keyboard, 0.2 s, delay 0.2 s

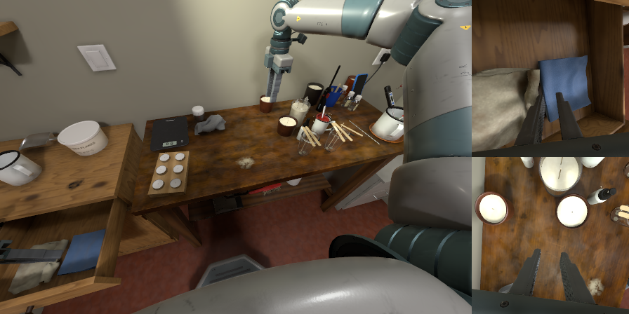R 149 351 623, 0 100 0, 25 0 -97, 36. L -615 628 80, 50 85 13, 83 -52 21, 22. Base. Head -14 50. Camera 676, 0 77 64, 100 0 0

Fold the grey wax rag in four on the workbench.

L> d3 r27 w1 k1 j4
